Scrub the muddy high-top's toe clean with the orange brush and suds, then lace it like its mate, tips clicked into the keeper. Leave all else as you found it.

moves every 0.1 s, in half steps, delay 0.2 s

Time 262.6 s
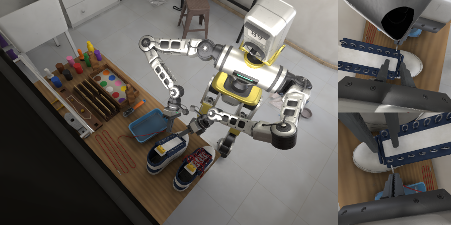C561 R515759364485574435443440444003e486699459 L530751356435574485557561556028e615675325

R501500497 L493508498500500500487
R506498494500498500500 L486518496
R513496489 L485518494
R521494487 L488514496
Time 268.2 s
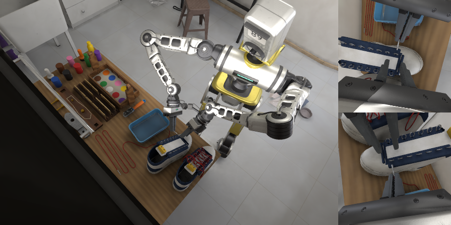C561 R520757364501563422438440450003e487696466 L533751355447579470563560549028e608667332

hold
R501500496503502503500 L494510496503502501487
R506500492 L491518490503504503500
R512500485503502503500 L491518490503502503500
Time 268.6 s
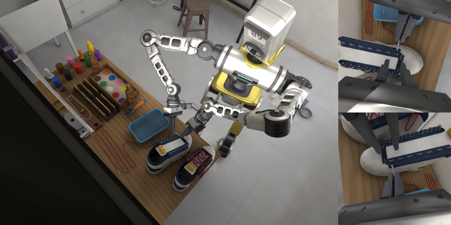C561 R520757364501563422438440450003e487696466 L533751355448579468562561549028e607667333

R517498482 L492514494
R518496479 L492512494
R517496482 L491512497
R511498488
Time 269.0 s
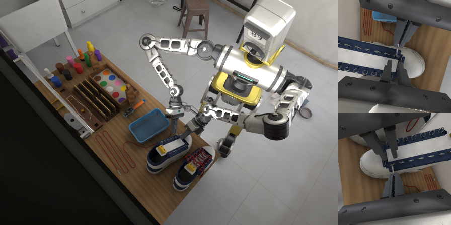C561 R522757361498565424438439450003e486700462 L531754353446579471562561550015e607670332

L498502501
L500500500
L500500500500500500485
hold
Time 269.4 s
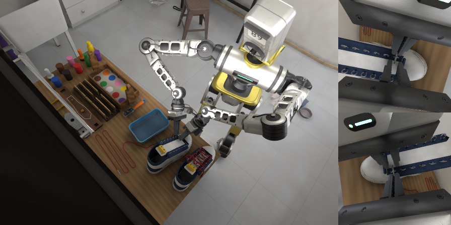C561 R524757359498565424438439450003e486702458 L530756353446579471562561550015e606671332

hold
hold
hold
hold
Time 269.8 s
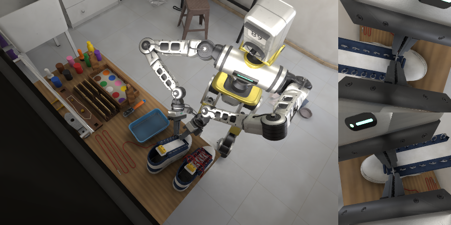C561 R524757359498565424438439450003e486702458 L530756353446579471562561550003e606671332

R500500500500500500510
hold
hold
hold
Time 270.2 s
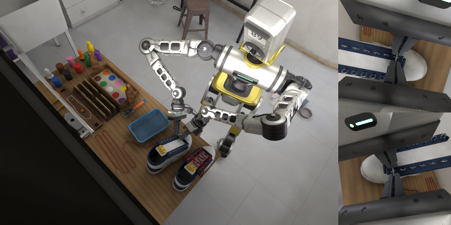C561 R524757359498565424439439450014e486702458 L530756353446579471562561550003e606671332

R501494504 L504498494
R503486509 L513498483
R508482504 L522496476e519488487
R513484489 L523496475
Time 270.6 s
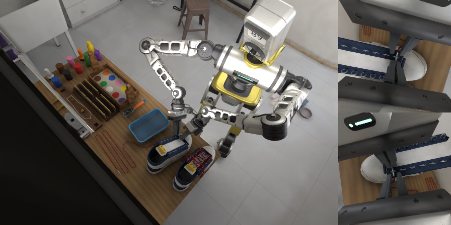C561 R524756359498565424438439450013e486702459 L530756353446579471562561550003e607671332

R519488481 L519498481
R521492480 L511498488
R523492486 L508492497501500502500
R525490494 L510486505503504503500
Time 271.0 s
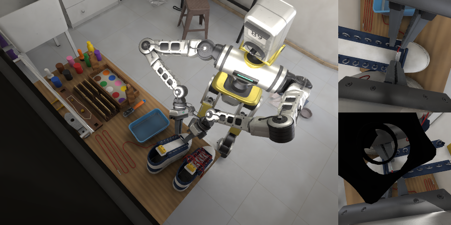C561 R527753358498565424438439450013e486702456 L535755348446579471562561550003e611669329

R522492497 L511482509506506504500
R511498494 L509482510506506504500
R503502495 L507488508505504503500
R501502496 L503494503503502501500
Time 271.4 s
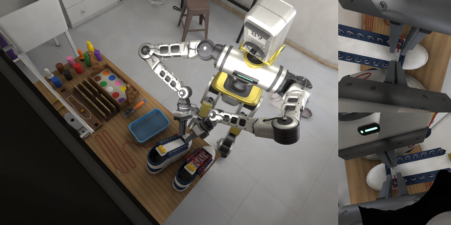C561 R532751356498565424439439450013e485706451 L537752348444578474562561549003e615668327

hold
hold
hold
R497502499500500500487
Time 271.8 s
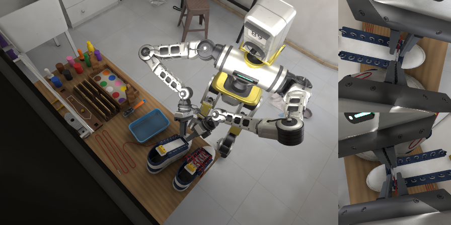C561 R532751355498565424439439450013e485706450 L538751349442578476562561550003e617667326

R496504495 L500500500500500500525
R496504495
hold
hold
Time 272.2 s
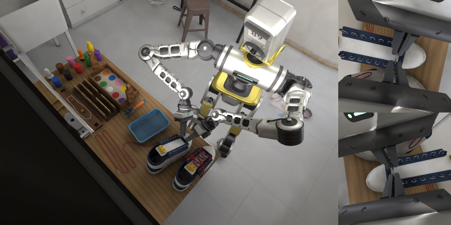C561 R532752355498565424438439450003e485707450 L538751349442578476562561550023e617667326

L504500501500500500484
L535500497497496497500
L568504496491492492500
L585516508486488490500e503490501
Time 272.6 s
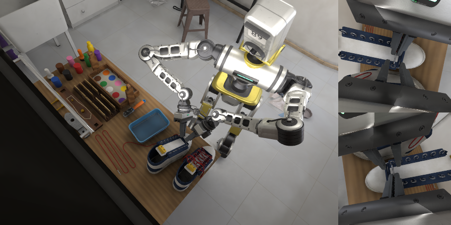C561 R532752354498565424438439450003e486707450 L538751349442578476562561549012e617667326

L580530518485484488500
L540546506489488491500
L497558484
L472562473
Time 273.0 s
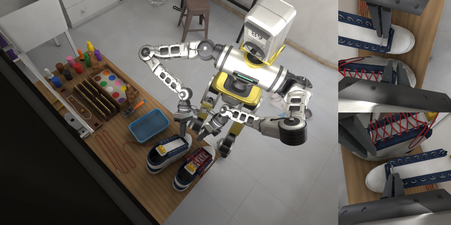C561 R532752354498565424438439450003e486707450 L555755351451580464562561550012e616668326

L468558473
L472548478499500498500
L476538485e484526508
R498500501e497492497 L480522498e482514508
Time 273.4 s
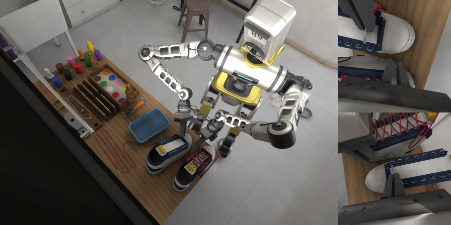C561 R532752354498565424438439450003e485707450 L551767346452579462562561550012e613676326

R496500501 L485506511
R491500505 L489500518
R487500511 L488500521e494518502
R486498515 L486500521e499524498
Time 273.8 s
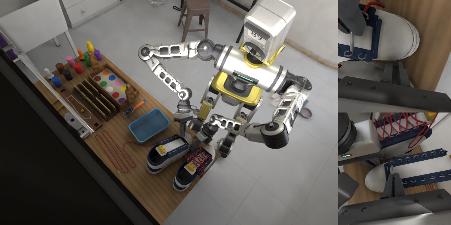C561 R531752354498565424439439450003e485705450 L546772345453580462562561550012e609680328

R487498519 L486500521e496518501
R487498517 L484500522e490514508
R484498514 L489496523501502502516e490502508
L511472520e504482499
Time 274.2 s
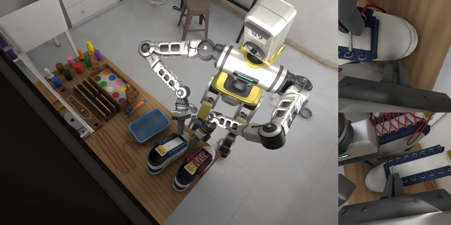C561 R529752357498565424439439450003e485702454 L545772348453580461562561550012e609683328

R496500501 L537442515
L551428515
L543428515505502503500
L501450497517506513500
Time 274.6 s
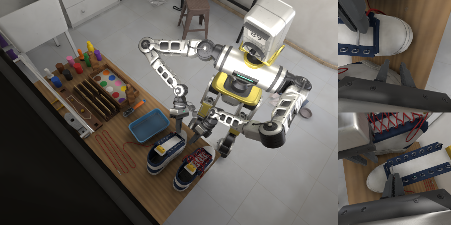C561 R527752359499565424438439450003e485701458 L547766353452579462562561549028e610680328

L460474475527510525500
L441484463533512531500e573522459
L444484464531514530500e563526468
L465490478519510519500e540522480
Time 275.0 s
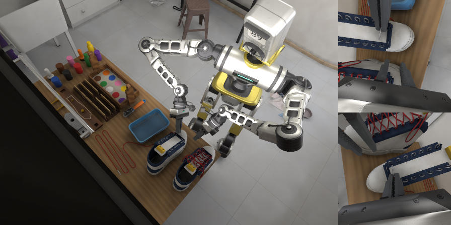C561 R527751359498565424439439450003e485701458 L548755352443578473558561554028e621674322

L487498492507504508500e515510493
hold
L500500500
R500500500501500502500
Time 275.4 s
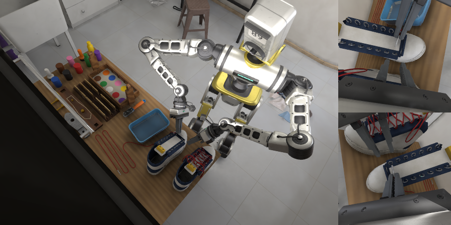C561 R527751359498565424438439450003e485700457 L540752347431572488553561559028e630678317

R499506496510504511500
R498510494521506520500
R499510492527508523500
R498510494525506523500
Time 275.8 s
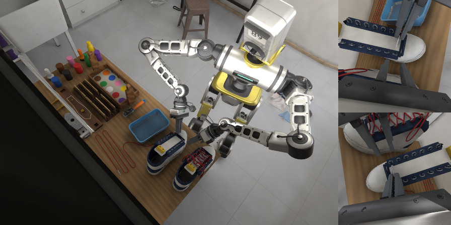C561 R527752359495567426440439448003e485702455 L540752347431571488553561559028e630678317

R499506496515504514500
R500502500506502504500
R500500500
hold
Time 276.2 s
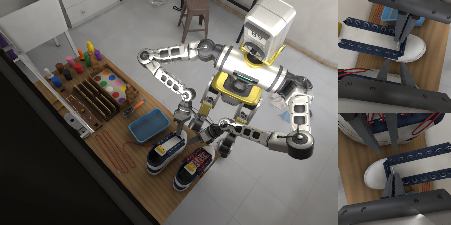C561 R526754357482577438447440441003e485706441 L540752347431571488553561559028e630678317

L500500500500500500487
R501502497 L495504497
R500502494 L491508497
R499504492 L488510496502498499500
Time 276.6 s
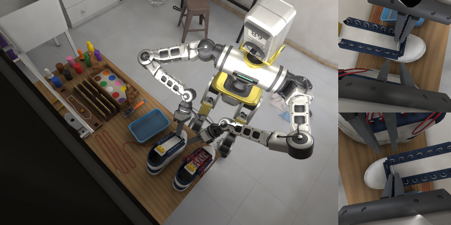C561 R526754357482577438447440441003e485706441 L540752347431571488553561559015e630678317

R501504491 L488510496
R508504487 L488510496
R515504482 L491512497
R516504480 L491512497
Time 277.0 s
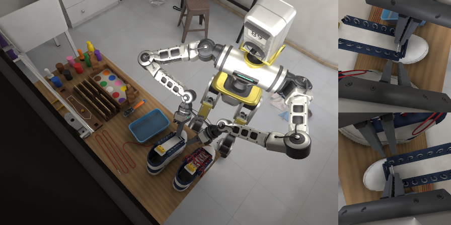C561 R526755356482577438447439441003e485707440 L538754346431572488552560560015e628680318

R515506480 L489510499
R510504486 L494506500
hold
hold
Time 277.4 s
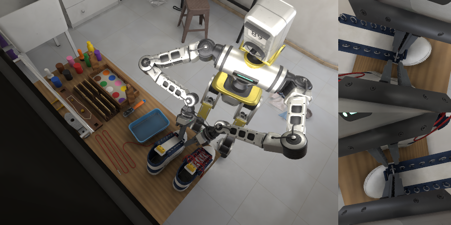C561 R530756351482577438447439441003e487711433 L535757345431572488552560560015e626682318

L500500500500500500485
hold
hold
hold
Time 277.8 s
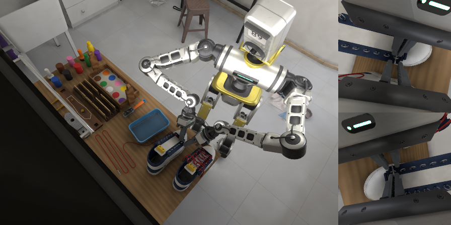C561 R530756351482577438447439441003e487711433 L535757345431572488552560560014e626682318

hold
hold
R500500500498500501510
hold
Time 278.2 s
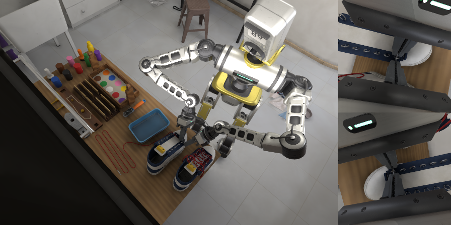C561 R530756351482577438447440441003e487711433 L535757345431572488552560560003e626682318

hold
hold
R502494506 L504500494497498499500
R506482513 L514502485496494495500
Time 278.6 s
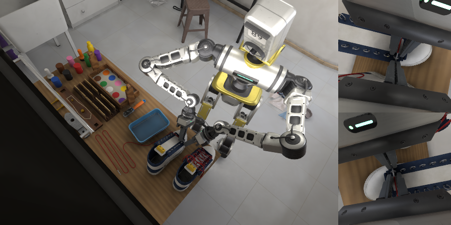C561 R530756351481576438447439441013e487711433 L535757345431572488552560560003e626682318

R509478514497496497500 L521500480490488489500
R509484508492490490500 L523496482484482482500
R514492497489484485500 L523494486483480480500
R521494487486484484500 L521494487486484484500
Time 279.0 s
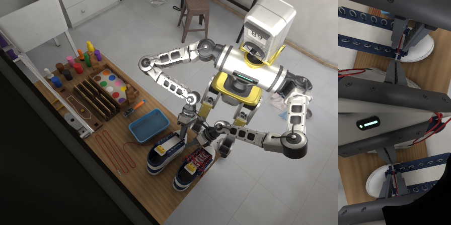C561 R531753353483576437447439441013e486709435 L538757343435574482552560560003e626680319

R525496481486484484500 L518492492492490490500
R523496480487484485500 L513486502
R518500484488488489500 L508480512
R511504488494494494500 L506478517e499478504
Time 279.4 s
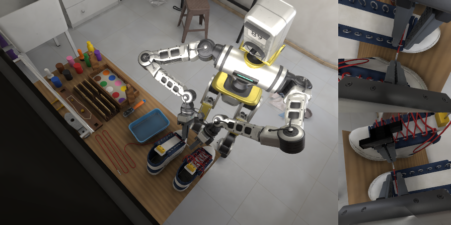C561 R535752351499570429447440441013e485708441 L543756340447578468552560560003e621674322

R506504492 L504484513
L503492508
hold
hold
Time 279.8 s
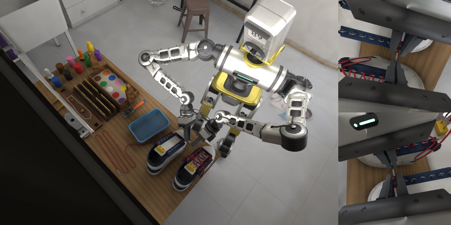C561 R538752348507566426447439441013e486709442 L544752343447578468552560561003e621671322

hold
R500500500500500500487
hold
hold
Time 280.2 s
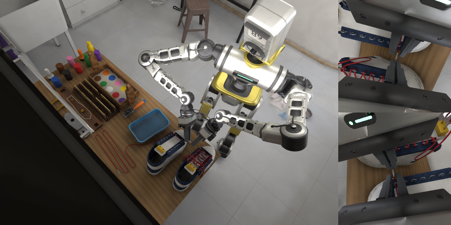C561 R538752348507567426447439441013e486709442 L544751343447578468552560561003e621671322

hold
L500502500500500500515
hold
L500500500
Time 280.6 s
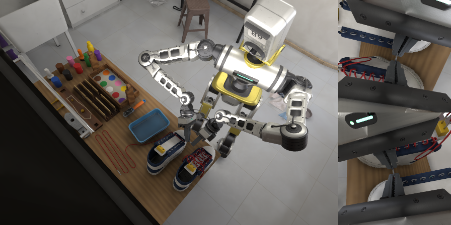C561 R538752348507567426447439441003e486709442 L544751343447578468552560561003e621671322

hold
R499496503 L500498500
R490472509 L506490504
R476442516498500501500 L513478508
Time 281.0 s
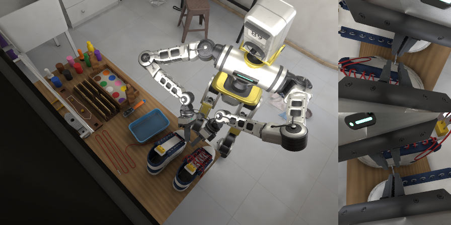C561 R538752348507567426447439441003e486709442 L544751343447578468552560561018e621671322

R446418509496500499500 L518472511
R420406495493498498500 L518474511
R406404483493498498500 L513484506
R405402481491498499500
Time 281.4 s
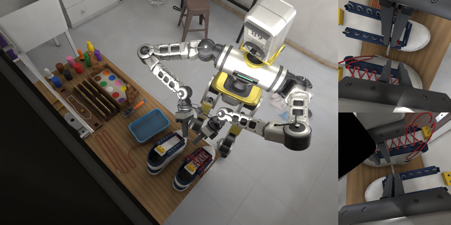C561 R532741350507565425447438442003e484701448 L547748345447578468552560561018e623668322

R423390498484498497500
R447378520475498496500
R464370531469498496500
R470366535467496496500
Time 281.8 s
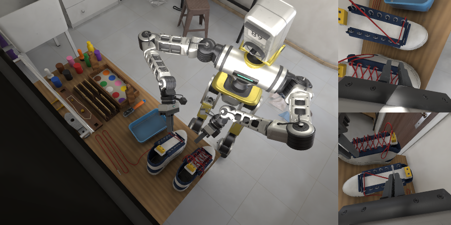C561 R512715348510557418447434447003e486688464 L548746346447578468552560561018e624666322

R478368543468494498500
R489372554470494497500
R497374562469494496500e538498565
R498374564470492497500e535508549
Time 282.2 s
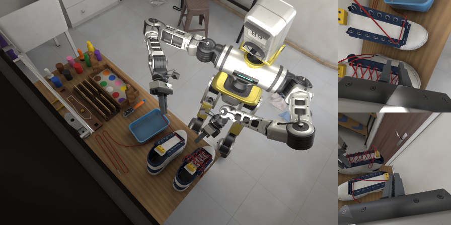C561 R506690356513539409446425461003e491684476 L548746346447578468552560561018e624666322

R492374558473492501500e521514531
R485372549476494504500
R475370540480498509500
R468368532483500512500
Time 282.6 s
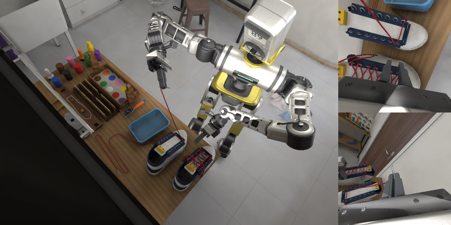C561 R505662369517518403447419476003e498685487 L548746346447578468552560561018e624666322

R463368529484500514500
R463368529484500514500
R464368531485500511500
R464368531485500511500
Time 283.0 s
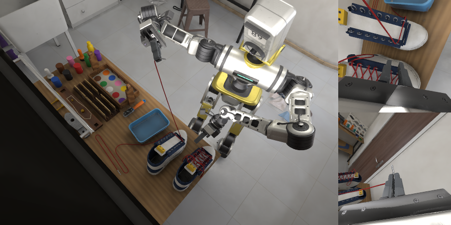C561 R498633377518506402454412487003e493684479 L548746346447578468552560561018e624666322

R461368530485500511500e475444407
R461370530485502511500e489428417
R465376528487502511500e503418427
R468388525489502510500
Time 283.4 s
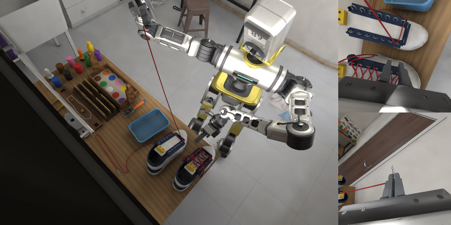C561 R490605384519497402463407496003e486675460 L548746346447578468552560561018e624667322

R473408521
R480428515
R486458509
hold
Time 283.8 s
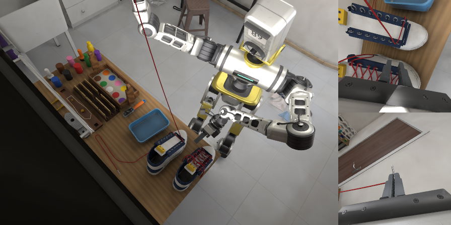C561 R484581390519491402469405503003e489656446 L548746346447578468552560561018e624666322

R496500499
hold
hold
hold
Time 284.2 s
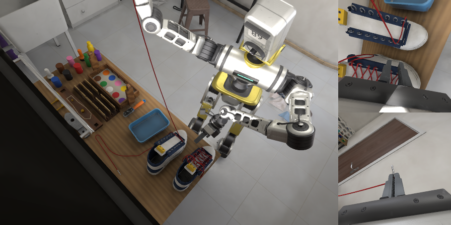C561 R482576391518490402469405504003e491650444 L548746346447578468552560561018e624666322

hold
hold
hold
hold
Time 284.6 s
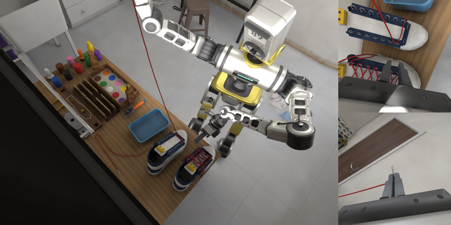C561 R482576391518490402469405504003e491650444 L548746346447578468552560561018e624666322

hold
hold
hold
hold
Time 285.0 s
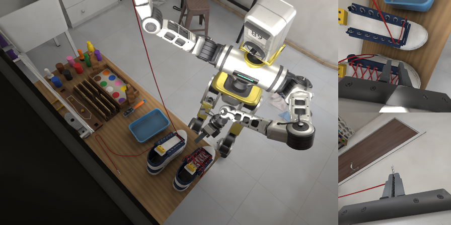C561 R482576391518490402469405504003e491650444 L548746346447578468552560561018e624666322

hold
hold
hold
hold
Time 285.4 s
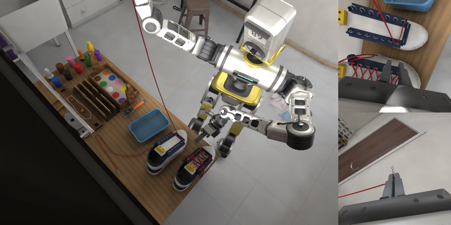C561 R482576391518490402469405504003e491650444 L548746346447578468552560561018e624666322

hold
hold
hold
hold
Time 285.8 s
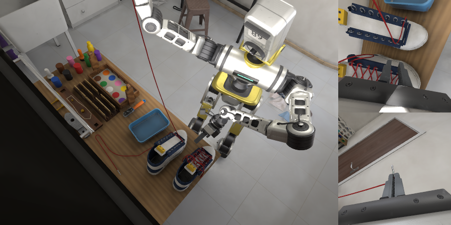C561 R482576391518490402469405504003e491650444 L548746346447578468552560561018e624666322

R501544497501500497500
R504590494505500496500
R504612494506500494500e470604563 L498500501
R510612492506498494500e487594576
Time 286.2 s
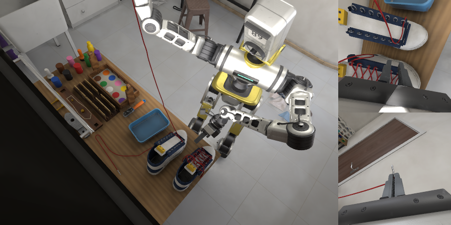C561 R483582390517491402468405503003e487660448 L548746346447578468552560561018e624666322

R521612480510498492500e500580578
R526612464512498492500
R534612451513498489500
R539614445513500489500
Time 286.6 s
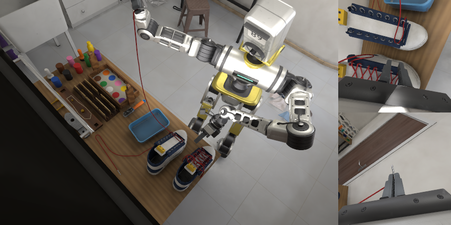C561 R484603388517494402464407499003e486675460 L548745346447578468552560561018e624667322

R539614441515500489500
R536614442515498489500
R520616447518500490500
R503618453519502494500
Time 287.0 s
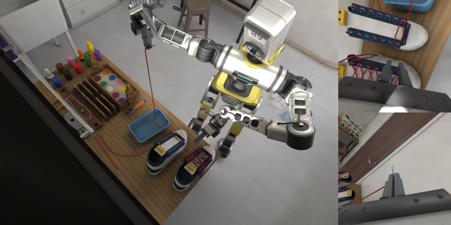C561 R492627376517503402456411490003e490683474 L548745346447578468552560561018e624666322

R486620456522504497500
R472624459525504500500
R468626460527504499500
R467626463527504499500
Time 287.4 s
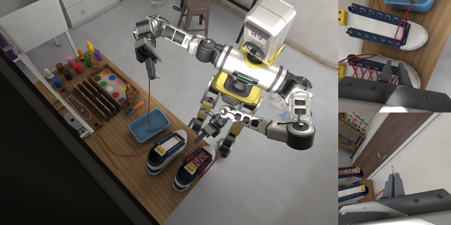C561 R494653365516516403451415478003e493683479 L548745346447578468552560561018e624666322

R467626463527506499500
R467626463527506499500
R467624463527504499500
R467624465525504500500
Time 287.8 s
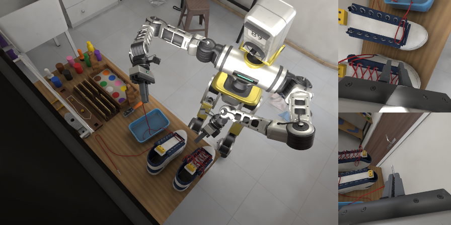C561 R487681357514535407450422463003e491684475 L548745346447578468552560561018e624666322

R467626465526506502500
R467624465528506501500e479518444
R467624465527506499500e482518439
R476618472523504501500 L494500502
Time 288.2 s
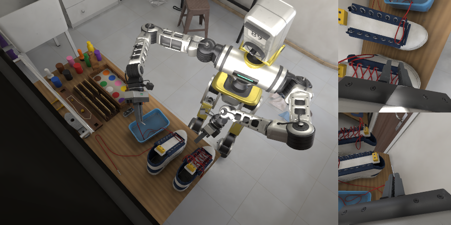C561 R480708349511552415449430450003e487688466 L548745346447578468552560561018e624666322

R516594510515502499500 L466498518497496497500
R559564552503498497500 L435496534492494494500
R580550575497498497500 L422494543491494492500e410502559
R583548574497496497500 L420496539493492492510e418504563
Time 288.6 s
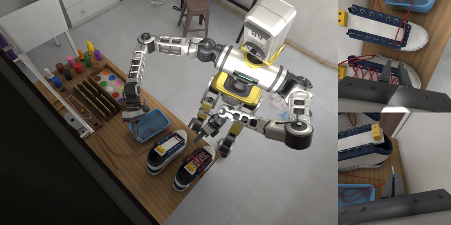C561 R477733344509566425447439440003e484692457 L545745347448579467552560561018e621666324

R587550570496496495500 L427506526494494494500
R584550569496496495500 L440516516494496496500
R573544549 L466514505
R561538524499496498500
